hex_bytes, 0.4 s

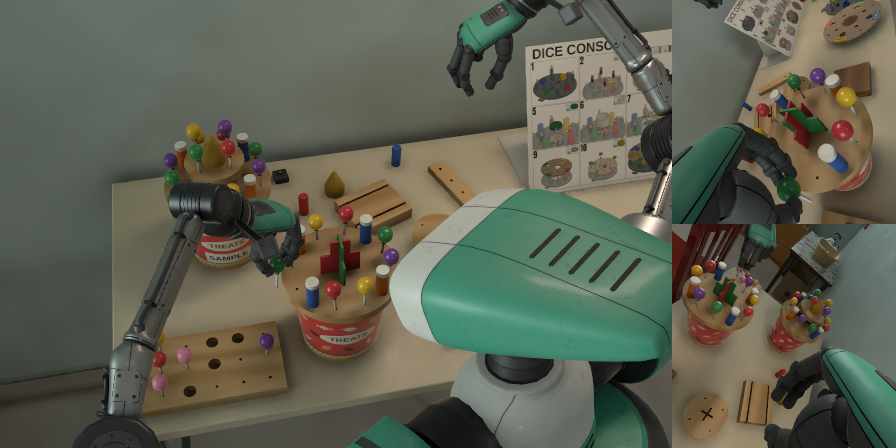R 231 770 1029, 1 100 0, -98 1 -21, 22, tips 15 28 125, 24 65 126, 7 65 126, -10 40 66, -22 40 59. L -92 888 748, -1 100 -1, -68 -1 -74, 17, tips 15 -30 124, 23 -62 125, 6 -63 125, -10 -43 56, -22 -42 51. Base. Camera 1126, 0 73 68, 100 0 0

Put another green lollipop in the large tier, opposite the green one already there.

800800800800800800C4C80080080080080080080080080080080080080080080088971881E803808850F97800800800800800800800800800800800800800800800800800800
